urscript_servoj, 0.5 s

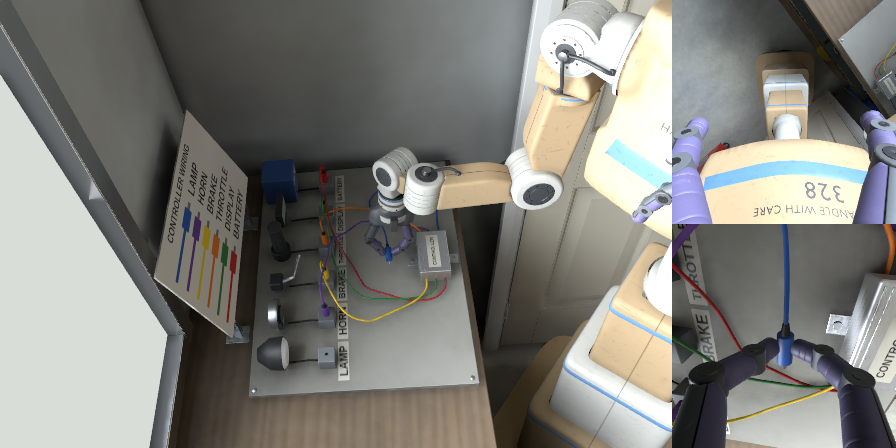R joints 4 -1 49 96 49 -92 130, 216 -525 929, 14 -2 -99, -67 74 -11, 8, tips 0 -12 145, 0 13 146. L joints 161 -12 -117 81 -49 74 -75, 284 -2 1446, 0 0 -100, 0 -100 0, 126, tips 0 75 146, 0 -74 147. Torso joints 737. Base. Camera 851 -1 2090, -42 -45 -79, -63 77 -10
servoj([0.0686, -0.0152, 0.8525, 1.6748, 0.8555, -1.6084, 2.2655]) # right
rq_move(239) # right
set_thumb([0.000, -0.012, 0.145]) # right
set_index([0.000, 0.013, 0.146]) # right
servoj([2.8031, -0.2058, -2.0488, 1.4223, -0.8472, 1.2917, -1.3053]) # left
rq_move(0) # left
set_thumb([0.000, 0.075, 0.146]) # left
set_index([0.000, -0.074, 0.147]) # left
set_torso([0.737])
set_base([0.000, 0.000, 0.0000])

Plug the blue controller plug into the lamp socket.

servoj([-0.1259, -0.1237, 0.5190, 1.9325, 0.7137, -1.3460, 2.2331]) # right
rq_move(255) # right
set_thumb([0.000, 0.005, 0.138]) # right
set_index([0.000, -0.013, 0.133]) # right
servoj([2.8024, -0.2081, -2.0485, 1.4200, -0.8468, 1.2911, -1.3045]) # left
